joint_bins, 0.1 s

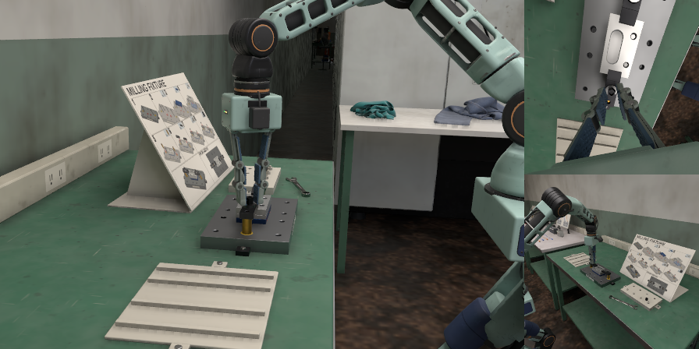R joints 27 44 56 92 -39 66 -80, 548 91 93, -1 0 -100, -89 -46 1, 20. Torso joints 323. Base. Camera 413 1092 387, 11 -96 -25, -99 -12 3

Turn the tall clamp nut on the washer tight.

131 132 134 128 122 131 95 37 128 128 128 128
